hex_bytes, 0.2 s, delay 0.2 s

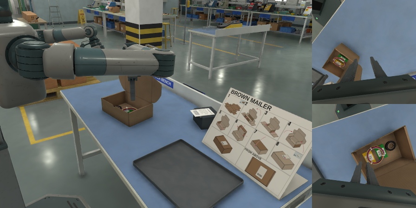R -119 536 1192, 0 100 0, -15 0 99, 17. L -320 489 1504, 33 93 -14, -7 17 98, 50. Base. Camera 684, 1 43 90, 100 -1 0

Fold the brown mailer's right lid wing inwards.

69C81F6577FF7FFA4EFFF6897DA7CA8F86F6A579CB800800800
